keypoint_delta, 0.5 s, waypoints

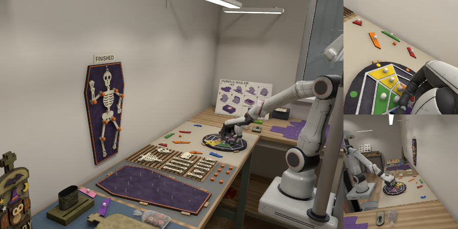R 368 630 1609, -11 99 1, -75 -10 65, 0, tips 25 54 153, 26 81 156, 9 63 93, -14 60 83, -31 58 75. Base. Camera 641, 1 28 96, 100 -5 0

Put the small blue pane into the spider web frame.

R500495500504500496497499502t500503501i501496499m500501497r500501497l500501498
